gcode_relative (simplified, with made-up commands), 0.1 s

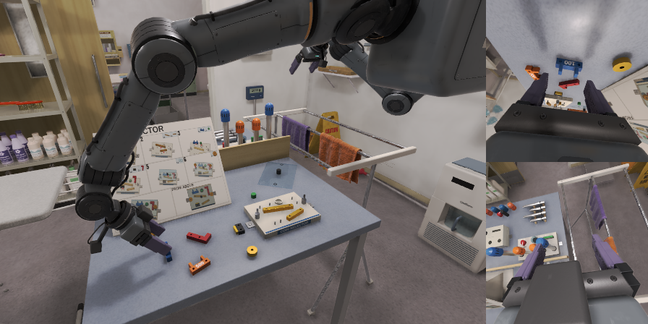R 608 -71 419, 70 0 -72, 0 -100 0, 94. L 201 638 61, 5 -57 -82, 100 8 0, 70. Base. Camera -359 627 547, 83 -35 -45, -39 -92 -2

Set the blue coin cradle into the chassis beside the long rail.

T2 G91 G1 X0.1 Y-0.1 Z-3.9
